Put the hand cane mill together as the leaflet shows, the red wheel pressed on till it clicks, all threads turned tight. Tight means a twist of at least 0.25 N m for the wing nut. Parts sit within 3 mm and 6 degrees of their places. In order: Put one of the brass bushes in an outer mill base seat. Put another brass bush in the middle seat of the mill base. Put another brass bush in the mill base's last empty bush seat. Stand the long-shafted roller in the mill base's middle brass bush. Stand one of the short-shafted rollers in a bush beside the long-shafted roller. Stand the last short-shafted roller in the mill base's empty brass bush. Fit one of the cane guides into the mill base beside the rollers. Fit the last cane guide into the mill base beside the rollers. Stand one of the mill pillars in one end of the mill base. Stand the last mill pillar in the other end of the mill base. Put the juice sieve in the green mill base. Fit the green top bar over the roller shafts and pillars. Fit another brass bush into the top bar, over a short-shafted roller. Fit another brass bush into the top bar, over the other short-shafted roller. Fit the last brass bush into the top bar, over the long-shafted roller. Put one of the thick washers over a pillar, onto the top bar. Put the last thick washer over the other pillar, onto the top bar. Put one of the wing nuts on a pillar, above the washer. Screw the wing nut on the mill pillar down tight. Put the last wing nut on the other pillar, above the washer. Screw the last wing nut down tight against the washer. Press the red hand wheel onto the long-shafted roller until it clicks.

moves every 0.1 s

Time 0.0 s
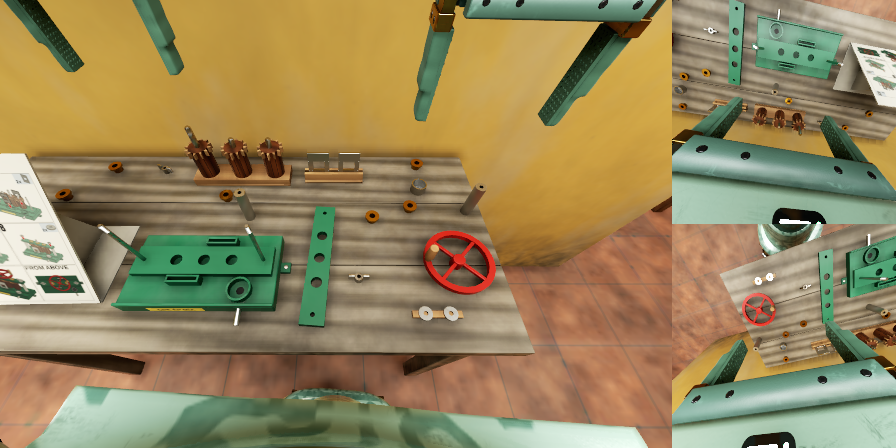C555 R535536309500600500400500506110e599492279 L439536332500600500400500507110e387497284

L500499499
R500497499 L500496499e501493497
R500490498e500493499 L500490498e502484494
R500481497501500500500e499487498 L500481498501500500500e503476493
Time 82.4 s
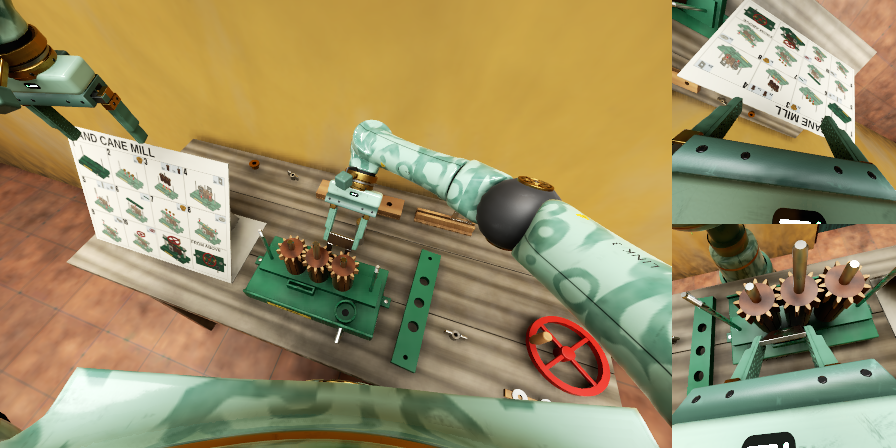C555 R501624327471575440407492535056e557566302 L400572350501599515400500506110e370522275

R503501501501500500500
R499501498505500496500
R496502495509500492500
R495502494509500492500
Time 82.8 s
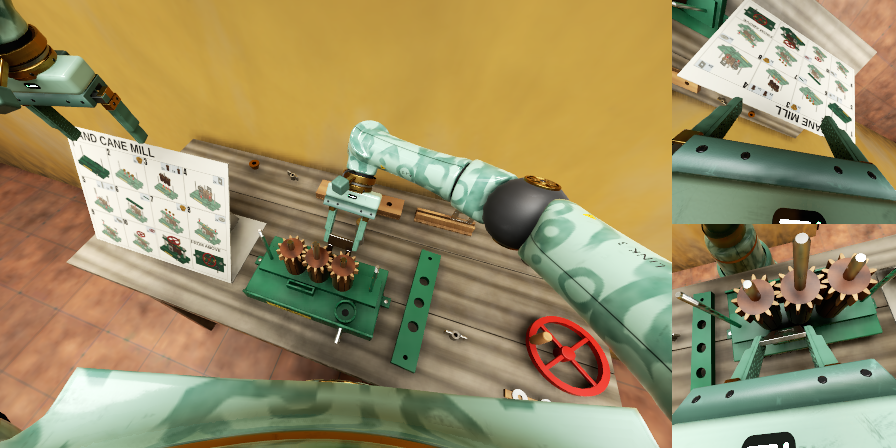C555 R501625327476580445406495534056e559566302 L400572350501599515400500506110e370522275

R495503494507500494500
R497505495505500496500
R498506497503500499500
R498506498
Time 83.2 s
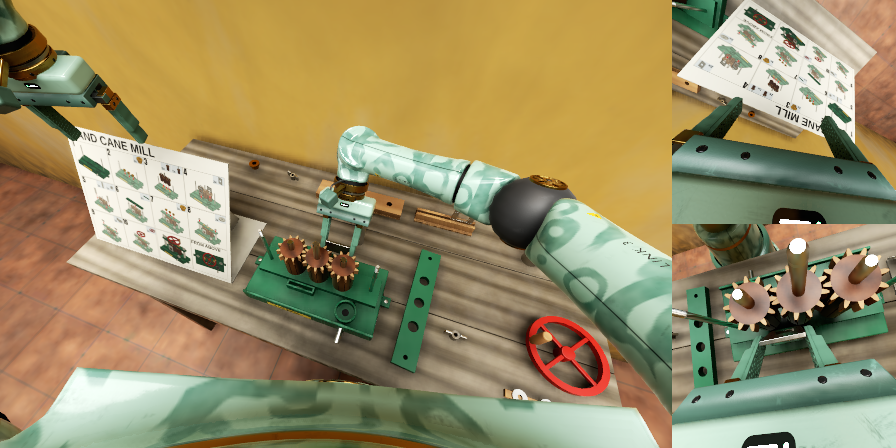C555 R499627325481586452406498534056e561566302 L400572350501599515400500506110e370522275

R499507498501500500500
hold
R500508498
hold
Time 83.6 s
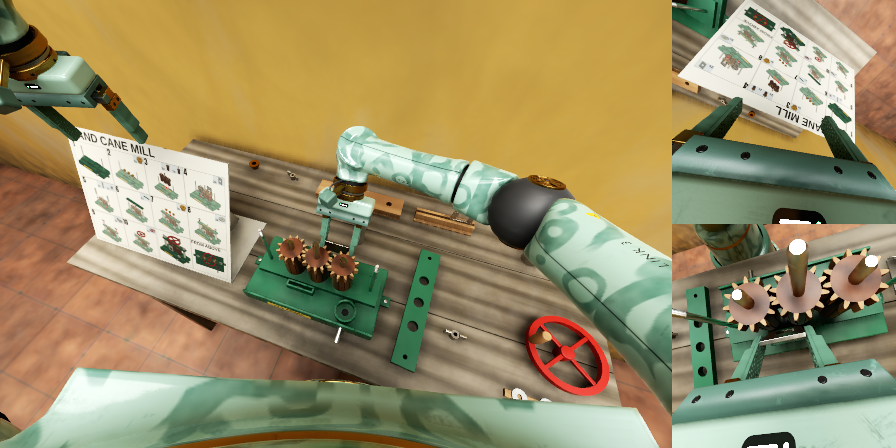C555 R499627325481586452406498534056e560566303 L400572350501599515400500506110e370522276

hold
hold
R500498499500500500500
R500488500
R500483500
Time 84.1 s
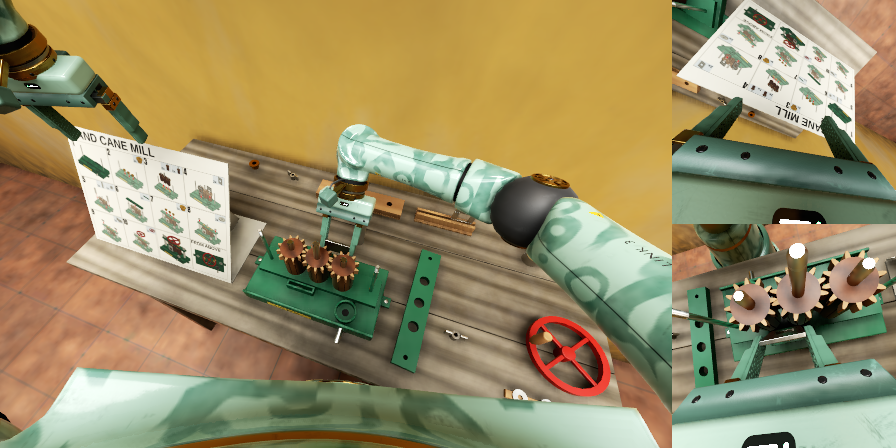C555 R499625325481586452406499534056e561565303 L400572350501599515400500506110e370522275

R501486499
R501491500
R500495501
hold
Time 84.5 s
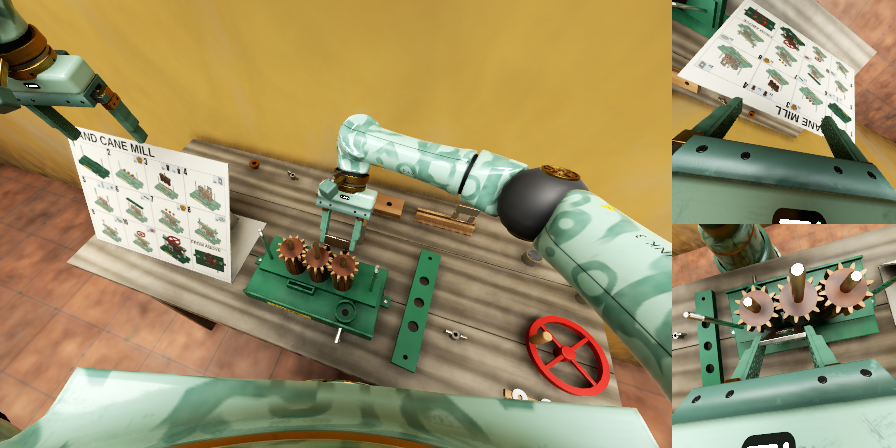C555 R499621325481586452406499534056e562563304 L400572350501599515400500506110e370522275

hold
hold
R501500500496500503500
R502502502492501507500
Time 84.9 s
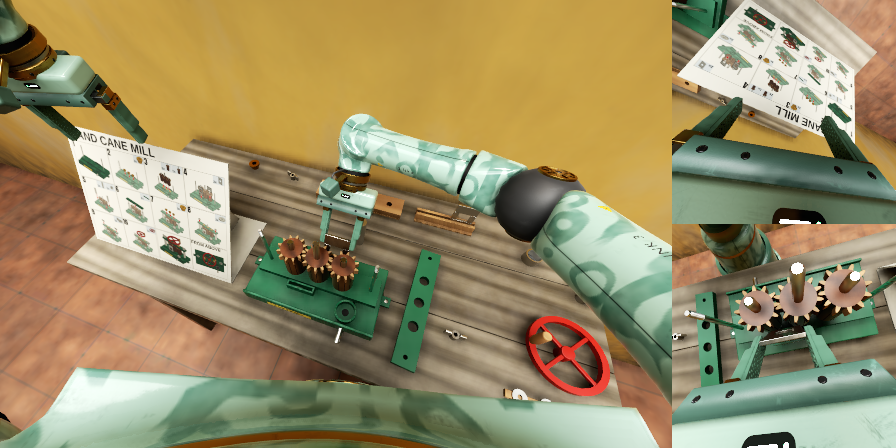C555 R500622325479583449406497534056e562563304 L400572350501599515400500506110e370522275

R503503504491501508500
R504502504491500508500
R502502502494500505500
R501504501497500502500
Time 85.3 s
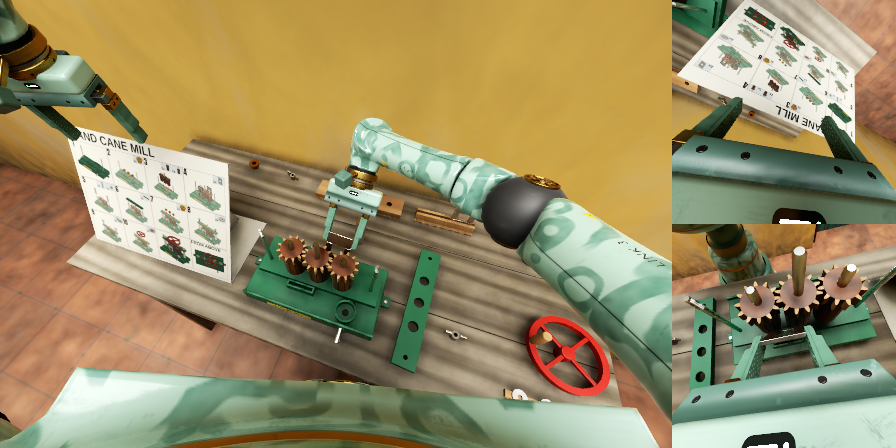C555 R501623327471575440407492535056e558566303 L400572350501599515400500506110e370522275

R501504501
R503503501
R504501501
R503501501501500500500
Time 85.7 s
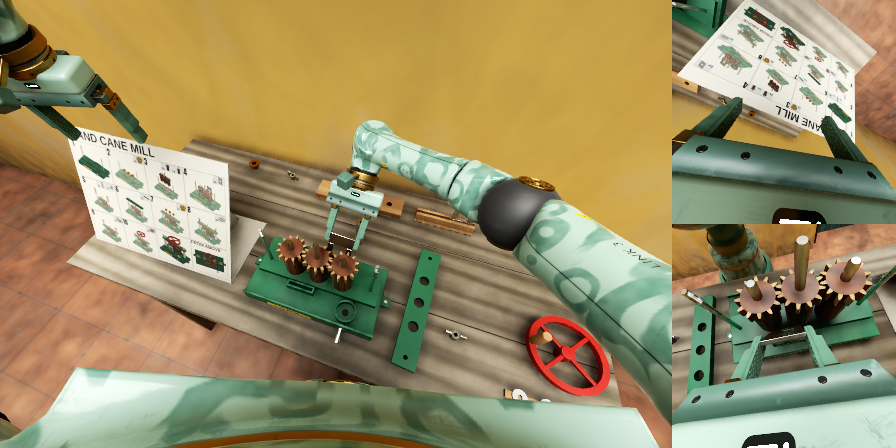C555 R502625328471575440407492535056e557566302 L400572350501599515400500506110e370522275

R500501498504500496500
R496502494508500492500
R495503494510500492500
R495503494508500494500
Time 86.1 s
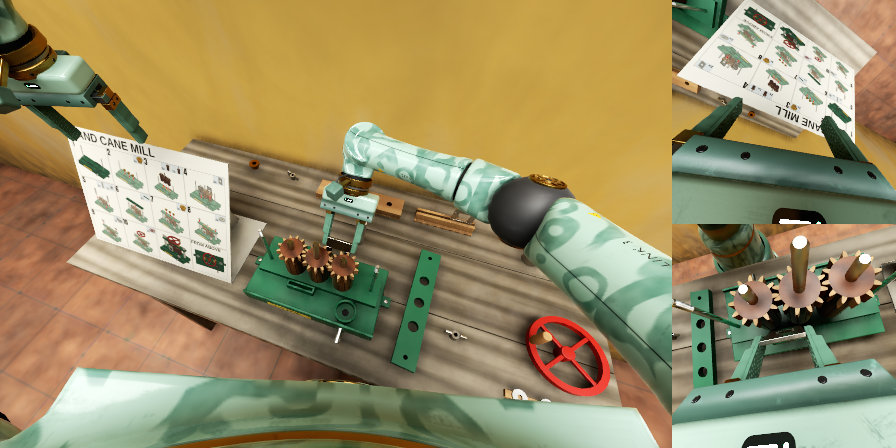C555 R500626326479584449406497534056e560566303 L400572350501599515400500506110e370522275

R496505495505500496500
R497506497503500499500
R499506498
R500507498
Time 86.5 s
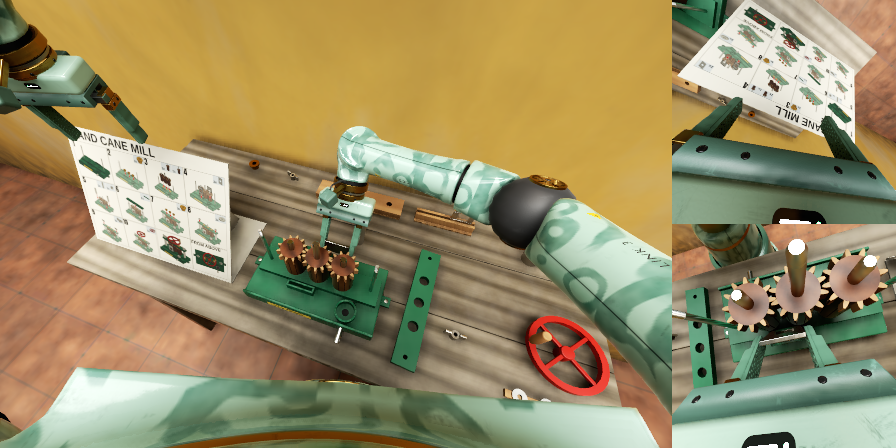C555 R499627325481586452406498534056e561566303 L400572350501599515400500506110e370522276

R500508498
R500508498501500500500
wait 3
R500498498500500500500
R501488499
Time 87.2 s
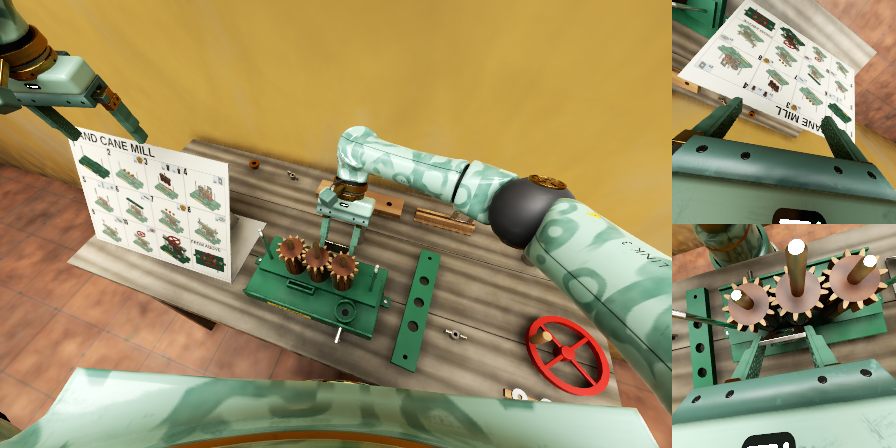C555 R499627325481586452406498534056e561566303 L400572350501599515400500506110e370522275

R500483500
R500486499
R500491499
R500495500
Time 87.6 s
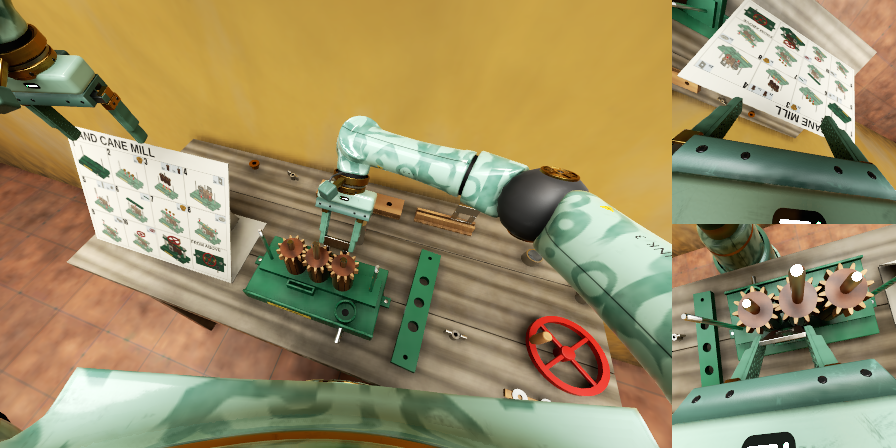C555 R499622325481586452406498534056e563563304 L400572350501599515400500506110e370522275

hold
hold
hold
R503499503501501502500
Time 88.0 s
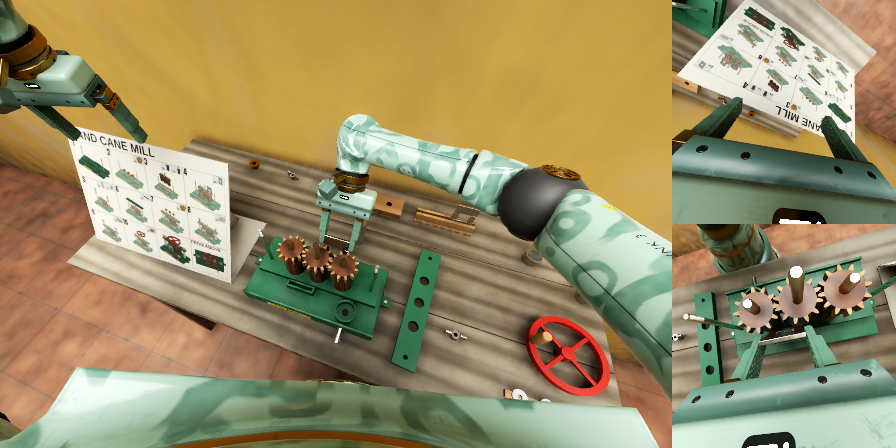C555 R499621325481586452406498534056e562563304 L400572350501599515400500506110e370522275

R505499507503501504500
R505500507503500504500
R504500506503500503500
hold
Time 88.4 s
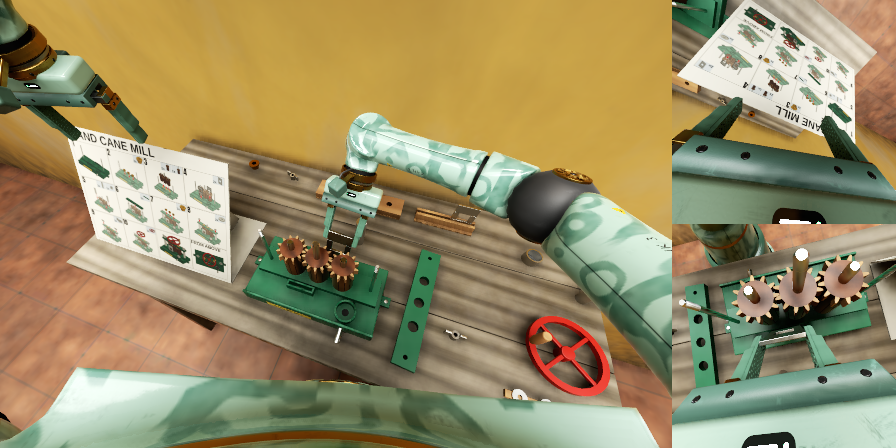C555 R501622328476587456407492535056e566564303 L400572350501599515400500506110e370522275

R501499502501500501500
hold
hold
hold
R500502500
